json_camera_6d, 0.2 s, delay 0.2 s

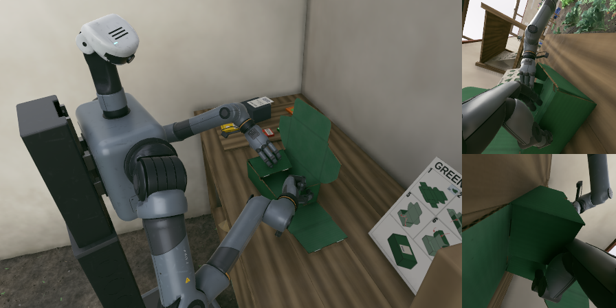R 264 118 1067, 88 -3 47, -38 -64 67, 0, tips 18 37 108, 24 50 109, 6 45 63, -14 43 57. L 144 22 1209, 56 69 45, -28 -36 89, 53, tips 17 -12 124, 27 -82 125, 6 -81 124, -16 -81 121. Base. Camera 1613, -6 -82 -57
{"right": {"position": [0.264, 0.118, 1.067], "rotation": [-0.278, 0.770, 0.574, -0.375, -0.637, 0.673], "gripper": 0.000, "thumb": [0.018, 0.037, 0.108], "index": [0.024, 0.050, 0.109], "middle": [0.006, 0.045, 0.063], "ring": [-0.014, 0.043, 0.057]}, "left": {"position": [0.144, 0.022, 1.209], "rotation": [-0.778, 0.629, 0.011, -0.276, -0.358, 0.892], "gripper": 0.053, "thumb": [0.017, -0.012, 0.124], "index": [0.027, -0.082, 0.125], "middle": [0.006, -0.081, 0.124], "ring": [-0.016, -0.081, 0.121]}, "base": [0.000, 0.000, 0.000]}

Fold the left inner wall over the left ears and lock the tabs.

{"right": {"position": [0.265, 0.125, 1.072], "rotation": [-0.258, 0.773, 0.579, -0.378, -0.633, 0.676], "gripper": 0.000, "thumb": [0.023, 0.055, 0.099], "index": [0.023, 0.030, 0.091], "middle": [0.006, 0.045, 0.063], "ring": [-0.013, 0.042, 0.057]}, "left": {"position": [0.159, 0.026, 1.216], "rotation": [-0.613, 0.765, 0.197, -0.395, -0.512, 0.763], "gripper": 0.050, "thumb": [0.017, -0.014, 0.124], "index": [0.027, -0.079, 0.125], "middle": [0.006, -0.082, 0.124], "ring": [-0.015, -0.082, 0.121]}, "base": [0.000, 0.000, 0.000]}
